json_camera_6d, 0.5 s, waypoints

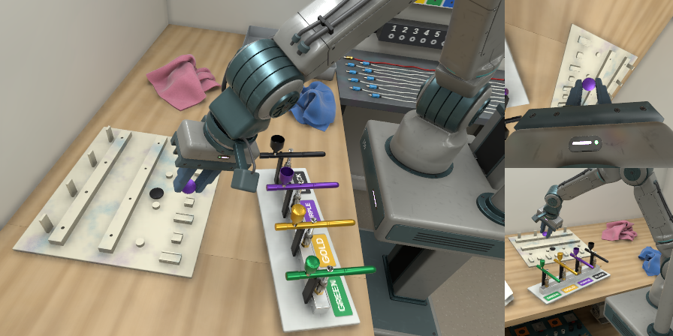R -99 25 514, -51 56 65, -81 -7 -58, 25. Base. Camera 1341, 9 -71 -70
{"arm": {"position": [-0.099, 0.025, 0.514], "rotation": [0.280, 0.826, -0.488, -0.813, -0.066, -0.579], "gripper": 0.025}, "base": [0.000, 0.000, 0.000]}

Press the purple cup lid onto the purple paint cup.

{"arm": {"position": [-0.016, 0.003, 0.534], "rotation": [-0.489, 0.468, -0.736, -0.778, -0.616, 0.124], "gripper": 0.000}, "base": [0.000, 0.000, 0.000]}
